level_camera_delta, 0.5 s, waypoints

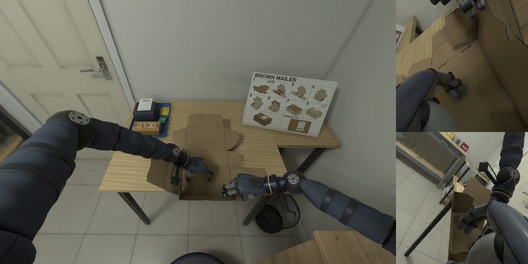R 133 637 246, -40 91 5, -91 -41 11, 50, tips 15 14 125, 23 79 125, 6 80 125, -10 40 66, -21 39 59. L 3 701 352, 1 100 0, -100 1 -8, 72, tips 16 -1 124, 24 -91 125, 7 -87 124, -10 -41 65, -21 -39 58. Base. Head 0 48. Camera 718, 0 74 67, 100 0 0

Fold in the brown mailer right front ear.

R470499509499499500499t500500500i500500500m500500500r500500500l500500500 L497518499500500501485t499496500i499501500m500498501r500500500l500500500 B500500500 E499501
